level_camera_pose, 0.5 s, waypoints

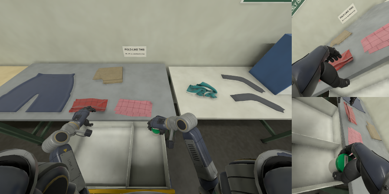R 61 581 222, 1 100 1, -88 0 47, 47, tips 15 16 124, 21 77 125, 4 79 125, -12 71 122, -28 74 109. L -339 558 299, 1 92 38, 1 38 -92, 69, tips 15 -5 124, 21 -89 125, 4 -89 125, -13 -90 121, -27 -92 108. Base. Head 0 50. Camera 1493, 0 77 64, 100 0 0
R515645305501600501412500547047t500500500i500500500m500500500r500500500l500500500 L415639325501592538501538408069t500500500i500500500m500500500r500500500l500500500 B500500500 E500500

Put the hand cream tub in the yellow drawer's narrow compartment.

R506660259499600501400499504032t502520496i499489498m500491498 L415639325501592538501538408070r500501500
